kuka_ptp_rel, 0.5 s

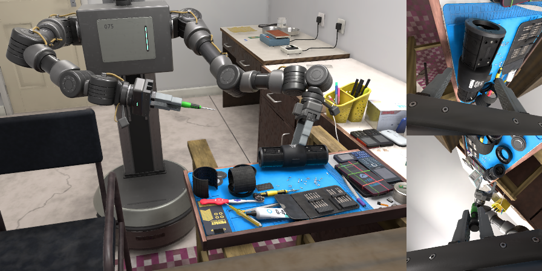R joints 96 9 -117 66 14 22 -138, 684 132 231, 19 96 -22, -52 -10 -85, 16. L joints 62 13 47 54 6 -105 -148, 702 500 76, 42 -42 -80, 85 -14 51, 82. Torso joints 573. Camera 1620 47 611, -88 15 -46, 18 98 -3

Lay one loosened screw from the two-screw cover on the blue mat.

R: GRIP(0.0)
L: PTP_REL {A1 0.49, A2 0.20, A3 -21.97, A4 -0.42, A5 1.98, A6 -3.34, A7 14.09}
L: GRIP(10.1)
